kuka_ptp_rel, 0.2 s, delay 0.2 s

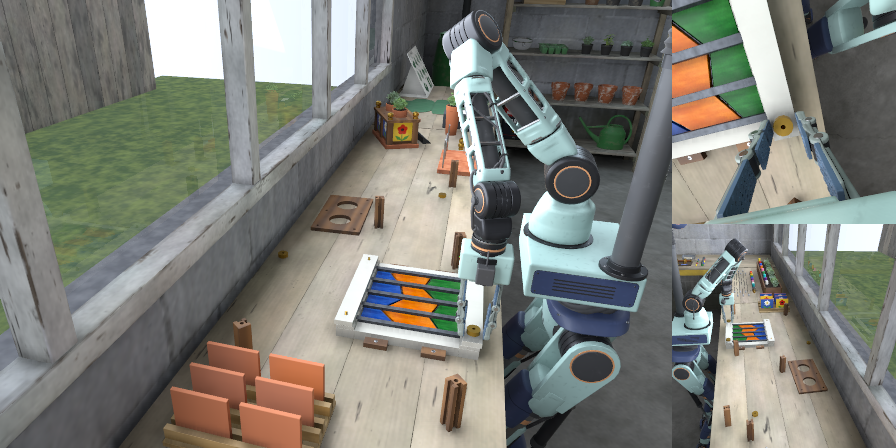R joints 3 40 70 140 -62 44 -156, 194 258 65, 1 -1 -100, -100 -2 -1, 37. Torso joints 384. Base. Camera 243 1169 708, 24 -87 -43, -96 -27 1

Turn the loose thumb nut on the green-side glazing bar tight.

PTP_REL {A1 0.13, A2 0.09, A3 0.03, A4 -0.09, A5 0.07, A6 0.06, A7 -0.48}
